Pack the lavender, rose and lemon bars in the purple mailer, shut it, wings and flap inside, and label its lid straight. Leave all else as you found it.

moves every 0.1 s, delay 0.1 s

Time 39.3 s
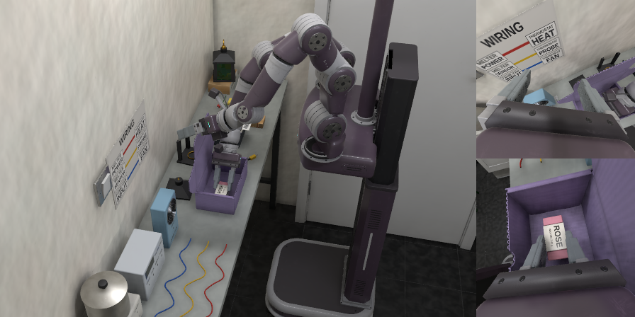C541 R488844610485576437403500522047e527739658 L467767590424556531558539571094e552679583

R501499500
hold
hold
hold
R501484501
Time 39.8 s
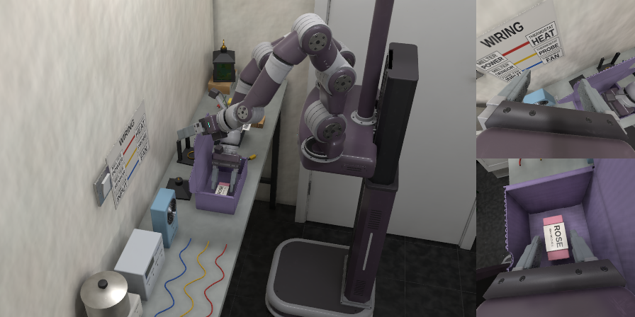C541 R488844609485577437403500522056e527740658 L467767590424556531558539571094e552679583

R501469501
R502458503
R504452507500501500500
R508462518500504497500
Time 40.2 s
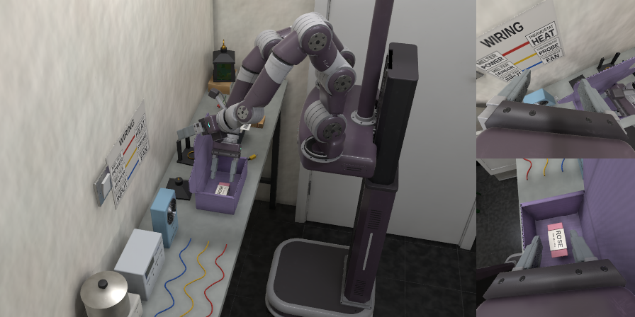C541 R488827611484576438403499524056e531724660 L467767590424556532558539571094e552679583

R512476529501508495500
R515486540501511493500
R518492548501513492500
R520494551501515493500
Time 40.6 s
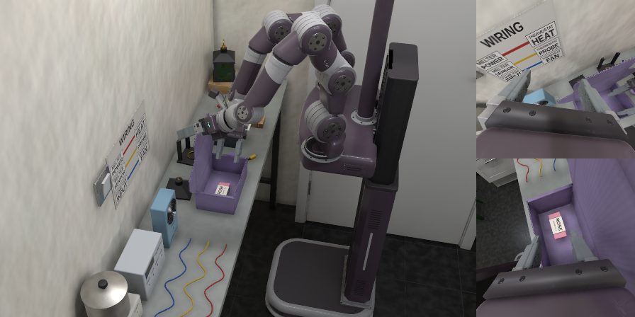C541 R493820625482578440407506536056e535716666 L467767590424556532558539571094e551679583

R520494550501516493500
R520494549501516493500
R519494548501517493500
R518495547501518493500
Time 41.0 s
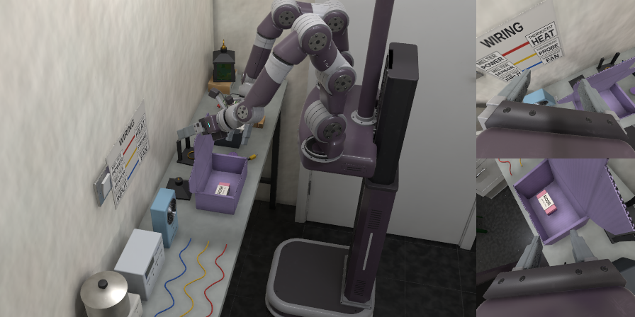C541 R502817650475581447422515561056e543707681 L467767590424556532558539571094e551679583

R517495546501518495500
R516495545501518496500
R516495544501518497500
R516495542500518497500
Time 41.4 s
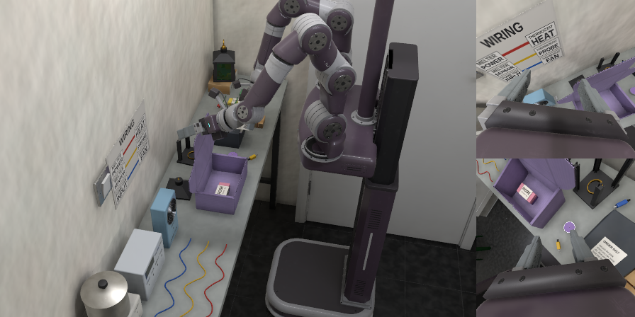C541 R508815668467583454440519578056e548703688 L467767590424556532558539571094e551679583

R515495541500518496500
R514495541501519497500
R514495541501519499500
R514495541502519501500
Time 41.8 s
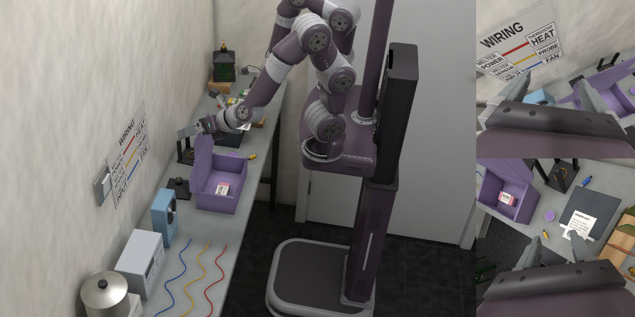C541 R514813686458584465464521591056e556699696 L467767590424556532558539571094e551679583

R514495541502519501500e515493512
R514495542502519500500e512493515
R513496544502519500500e512495514 Le500500500
R512499547503519501500
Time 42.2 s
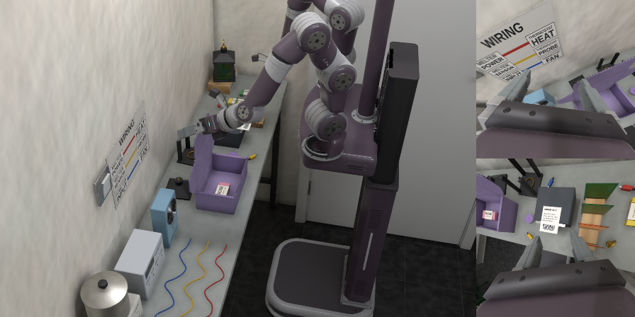C541 R520811707448584481495519598056e565696704 L467767590424556532558539571094e551679583

R509501551504519501500
R502506553505516502500
R495513553506513502500
R486519550508509503500
